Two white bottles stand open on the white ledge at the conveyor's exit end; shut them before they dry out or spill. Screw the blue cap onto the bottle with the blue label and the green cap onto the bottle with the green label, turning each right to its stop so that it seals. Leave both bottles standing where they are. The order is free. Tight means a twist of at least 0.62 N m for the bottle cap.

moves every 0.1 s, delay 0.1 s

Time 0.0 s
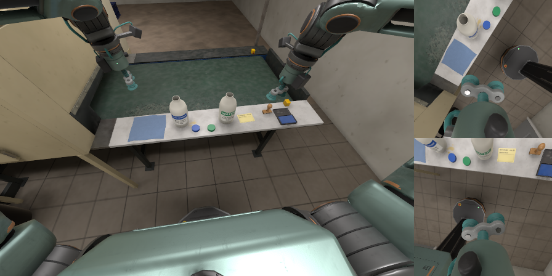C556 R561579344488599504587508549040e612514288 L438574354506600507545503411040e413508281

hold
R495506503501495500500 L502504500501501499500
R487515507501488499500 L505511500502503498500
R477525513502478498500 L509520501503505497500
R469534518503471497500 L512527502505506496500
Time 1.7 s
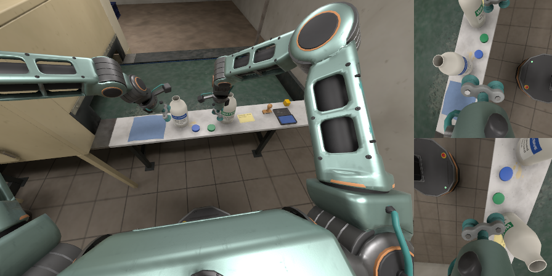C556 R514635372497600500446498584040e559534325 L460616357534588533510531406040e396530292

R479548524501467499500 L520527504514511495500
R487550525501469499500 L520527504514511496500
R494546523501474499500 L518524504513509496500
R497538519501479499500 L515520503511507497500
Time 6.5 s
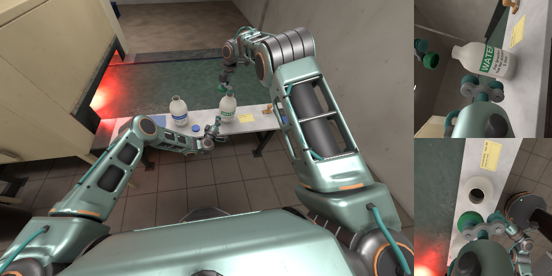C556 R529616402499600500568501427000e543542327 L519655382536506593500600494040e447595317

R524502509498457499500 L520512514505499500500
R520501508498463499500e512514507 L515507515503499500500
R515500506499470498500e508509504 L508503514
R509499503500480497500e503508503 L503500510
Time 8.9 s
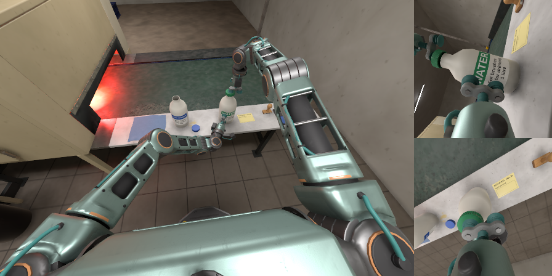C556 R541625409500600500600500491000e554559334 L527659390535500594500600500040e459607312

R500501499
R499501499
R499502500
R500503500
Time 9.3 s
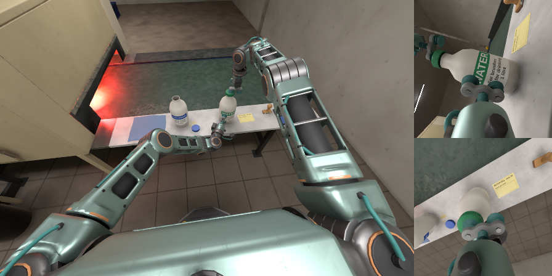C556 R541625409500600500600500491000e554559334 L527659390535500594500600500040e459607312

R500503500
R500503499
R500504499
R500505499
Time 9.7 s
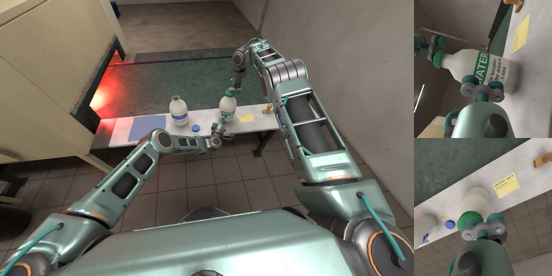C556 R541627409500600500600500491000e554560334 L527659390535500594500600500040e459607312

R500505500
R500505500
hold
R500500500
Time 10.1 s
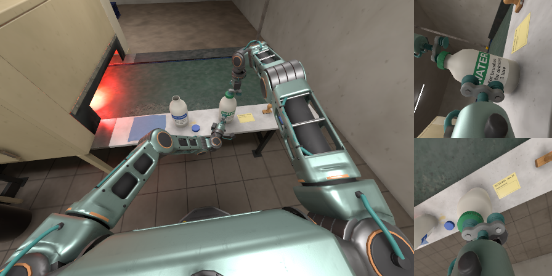C556 R541629409500600500600500491000e553561334 L527659390535500594500600500040e459607312

hold
hold
hold
hold
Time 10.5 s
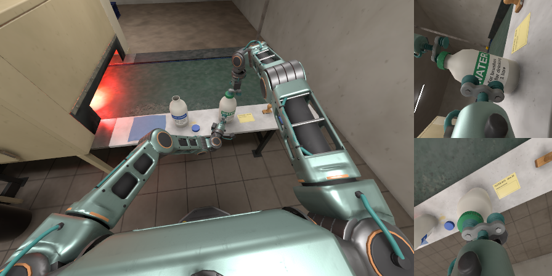C556 R541629409500600500600500491000e553561334 L527659390535500594500600500040e459607312

hold
R500500499 L502500505
R500501499500501497500 L503500511
R500501499500502497500 L504500513
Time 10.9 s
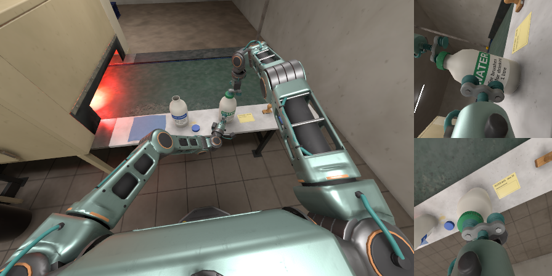C556 R541629409500600500600500491000e553561334 L528659391535500594500600500040e459607312

R501501499500504497500 L503500512500500500460
R501501499499505497500 L503500510
R500501498499507497500 L502501508
R500501497500509497500 L502500506
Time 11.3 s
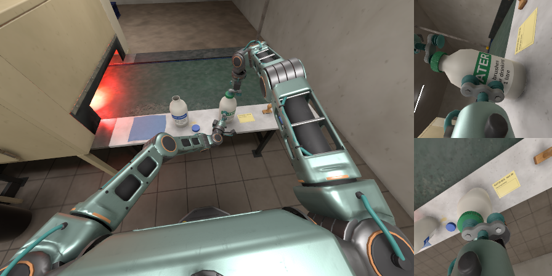C556 R541629408500600500599500486000e553560334 L529659396535500594500600500000e462610310

R500501497500512496500 L502500504
R499501496499517496500 L501500503
R499501495499522497500
R498501494499527497500
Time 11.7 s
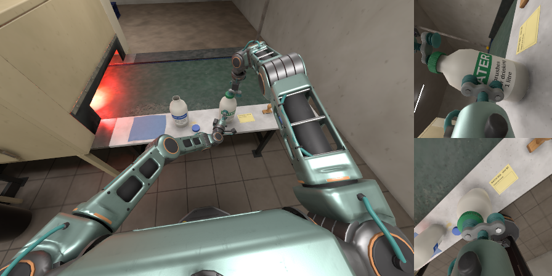C556 R541629407500600501594500465000e551557333 L530659398534500594500600500000e464611309

R497501494499530497500
R496501494499532497500 L501501501
R495501494499532497500
R495501495498532498500
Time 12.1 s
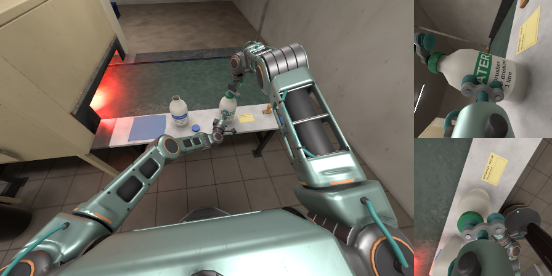C556 R539629405501600501569501428000e547551331 L530659398534500594500600500000e464611309

R495501496498532498500
R494501496498533498500
R493501497498532498500
R493501498498532498500
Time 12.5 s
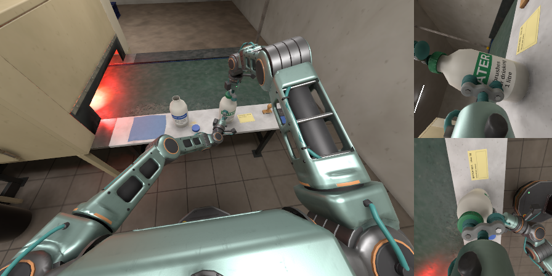C556 R537629403501600502528501404000e545547329 L530659398535499594501600500000e464611309

R493501498498532499500
R493501499498532499500
R493501500498532499500
R494501501498532500500
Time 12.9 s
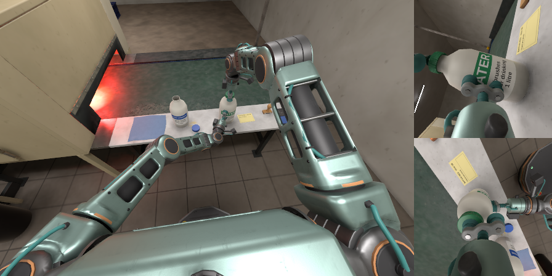C556 R534629403503600502482502402000e544545328 L530659398535499594501600501000e464612309

R494501502498533500500
R494501503498533500500
R494501504498532501500
R495501504499532501500
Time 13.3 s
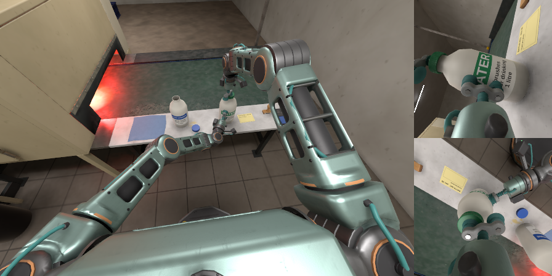C556 R531629404504600501438503421000e544547329 L530659398535499594501600500000e464611309

R495501505499533501500
R496501505499533501500
R497501506499531501500
R498501505499527502500
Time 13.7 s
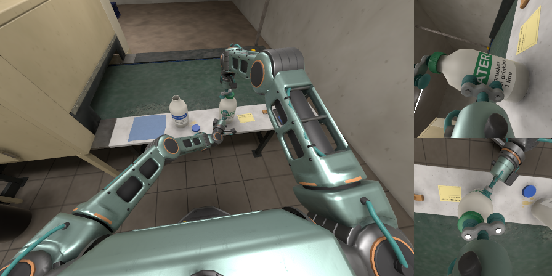C556 R529629406504600501409504458000e544551330 L530659398535499594501600500000e464611309

R498501504500522502500
R499501502500514502500
R499501501499508502500
hold
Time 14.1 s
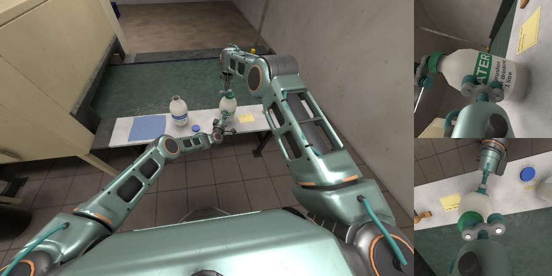C556 R529629408504600500401504485000e543555331 L530659398535499594501600501000e464612309

hold
R500501500
hold
R500501500500500505530
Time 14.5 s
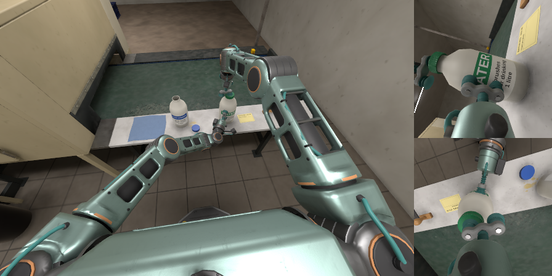C556 R529629408504600500401504487000e543556331 L530659398535499594501600500000e464612309

hold
R499499500
R499495500
R502491501 L501501500
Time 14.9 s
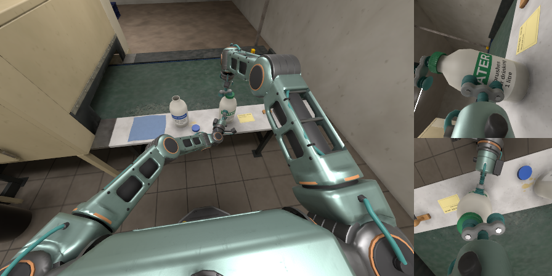C556 R528629408501600500401501487040e544555331 L530659398535500594500600500000e464611309

R512493502
R521497504
R523500505
R519500504
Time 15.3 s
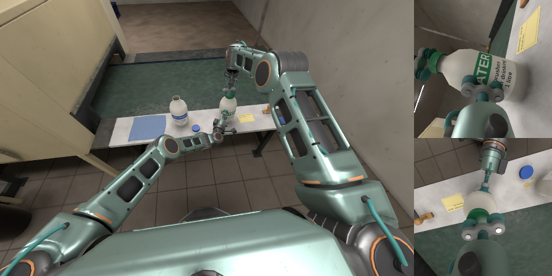C556 R534626409500600500401500487040e547553331 L530659398534500594500600500000e464611309

R512500502
R507500501
hold
hold
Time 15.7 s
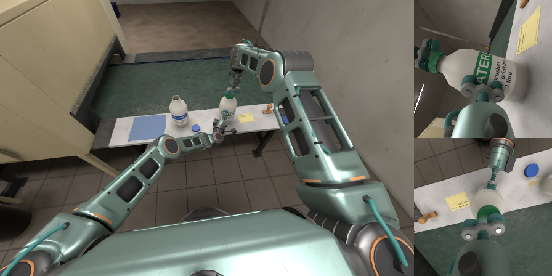C556 R538626409500600500401500487040e550552332 L530659398534500594500600500000e464611309

hold
R501502500
R503505501
R503507501500501500460
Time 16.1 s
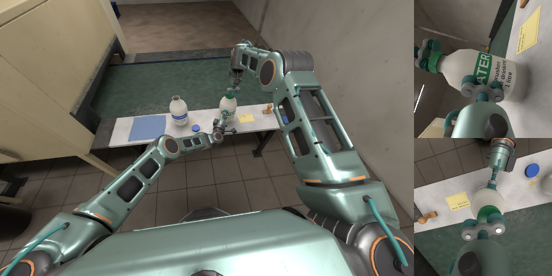C556 R539627409500600500401500487040e551552332 L530659398534500594500600500000e464611309

R502507500500503500500
R501504499500507500500
R500502499500513500500
R500501498500518500500
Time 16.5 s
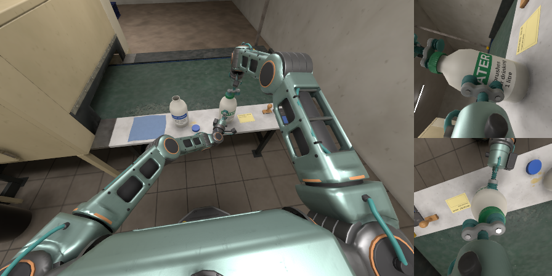C556 R539629409500600500400500494000e551554332 L530659398534500594500600500000e464611309

R500502498500520500500
R500504498500520499500
R500507499500520498500
R500510499499520498500
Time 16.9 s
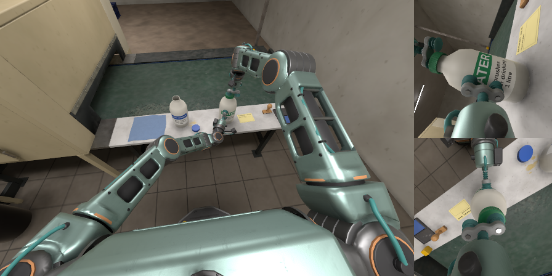C556 R539629409498600500403498522000e552553333 L530659398534500594500600500000e465612309

R500513499499520498500
R500515499499520498500
R500516499498520497500
R500517500498520497500
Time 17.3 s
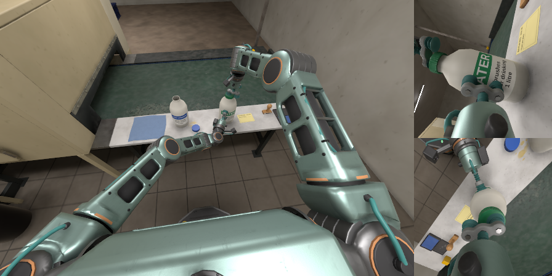C556 R539630408498600501413497549000e553553333 L530659399534500594500600500000e465612309

R500518500498520498500
R500517500498521498500
R500517500497521498500
R500518501497520498500
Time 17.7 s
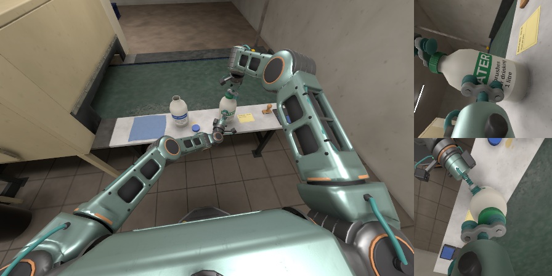C556 R538631407498600503431497572000e553554334 L530659399534500594500600500000e465612309

R500518501497520498500
R500518501497520498500
R500518501496520498500
R500519501496520498500
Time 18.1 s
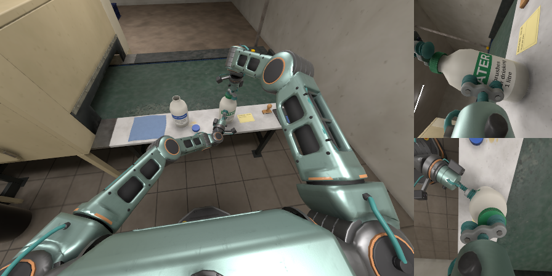C556 R537631407498600503454496588000e553555334 L530659399534500594500600500000e465612309

R500519501496520498500
R500518501496521498500
R501519501496520499500
R501519501496521499500
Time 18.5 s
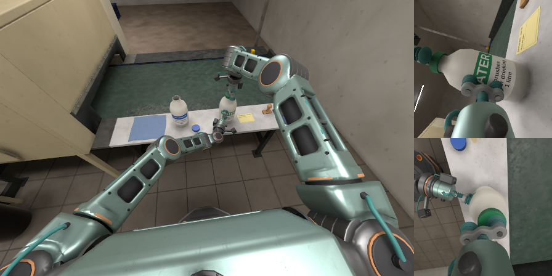C556 R536632407499600504480496598000e552558334 L530659399535500594500600500000e465612310

R501519501495521499500
R501519501495519500500
R502503503500495500500 L501503503
R503503503
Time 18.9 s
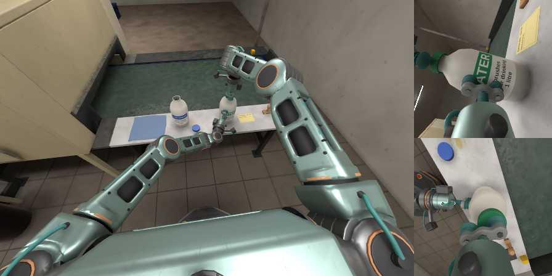C556 R535632407500600504502496600000e551560335 L530659399535500593500600500000e465612310

hold
L501503501499502500500
hold
R502504501496500500500
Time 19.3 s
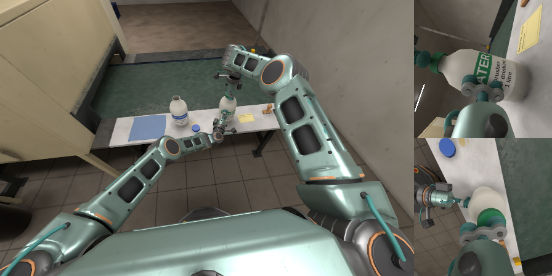C556 R535632407499600506494494600000e553558334 L530659399534499594501600500000e465612309

R502507501493502500500
R501510500491506499500
R500513499492510499500
R501516499493513500500
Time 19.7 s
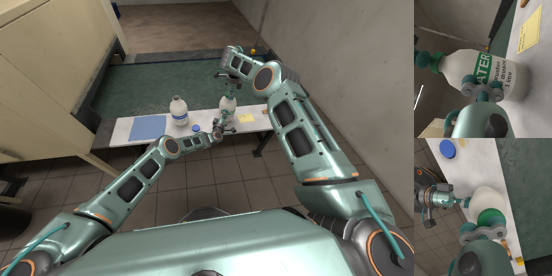C556 R535632408500600503498497600000e549561334 L530659400535500594501600499000e465612309

R502518498494514500500
R502519498494514500500
R502520499494514500500
R502520499494513501500
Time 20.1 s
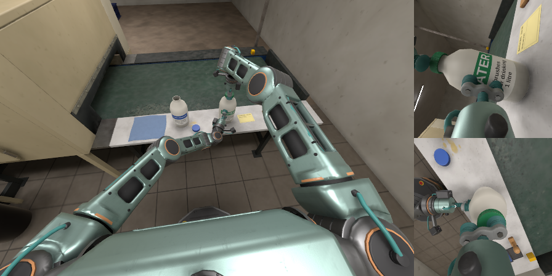C556 R534632408500600503514497599000e546565335 L529659400535500594500600500000e465613309

hold
hold
hold
R504509499494503501530
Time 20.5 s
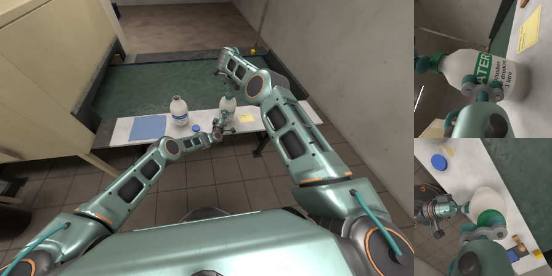C556 R534632408500600503521497598000e545566335 L529659400535500594500600500000e465613309

R504499499
R504486499
R504475498495500501500
R503481498497491500500
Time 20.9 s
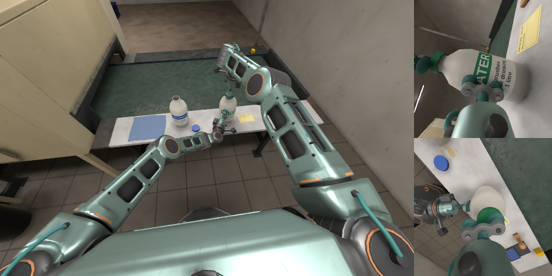C556 R534628407499600500523500597040e545564333 L530659399535500594500600500000e465612308

R502493499498480500500
R504500501499468500500
R504501501499460501500
R504500500500462501500
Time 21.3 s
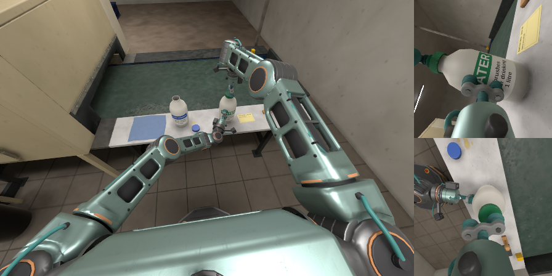C556 R535625406501600498488502599040e546559332 L530659399535500594500600500000e465612308

R503500500500470500500
R502500501500480500500
R501501501500489500500
hold
